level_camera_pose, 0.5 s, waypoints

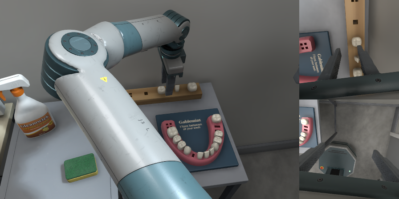R 452 483 460, 0 100 0, 100 0 3, 128. L 59 673 597, -1 100 7, -21 -7 97, 44. Camera 1506, 0 78 62, 100 0 0
R613621365500600500600500503128 L515668399499600507479493597044

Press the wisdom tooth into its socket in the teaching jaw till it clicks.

L511669406499600508487492599044
